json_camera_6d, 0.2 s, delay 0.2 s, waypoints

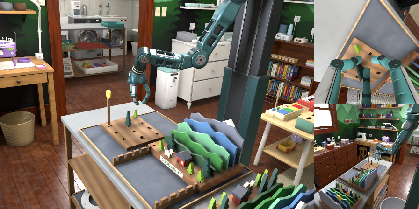R -92 -15 1361, 6 97 24, 66 14 -74, 27, tips 0 -22 152, 19 11 152, -19 11 152. Base. Camera 645, 6 -92 -39
{"arm": {"position": [-0.092, -0.015, 1.361], "rotation": [0.750, -0.206, 0.629, 0.659, 0.143, -0.739], "gripper": 0.027, "thumb": [0.000, -0.022, 0.152], "index": [0.019, 0.011, 0.152], "middle": [-0.019, 0.011, 0.152]}, "base": [0.000, 0.000, 0.000]}

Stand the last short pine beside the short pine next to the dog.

{"arm": {"position": [-0.111, -0.006, 1.382], "rotation": [0.798, -0.180, 0.576, 0.601, 0.151, -0.785], "gripper": 0.028, "thumb": [0.000, -0.022, 0.153], "index": [0.020, 0.011, 0.152], "middle": [-0.019, 0.011, 0.152]}, "base": [0.000, 0.000, 0.000]}
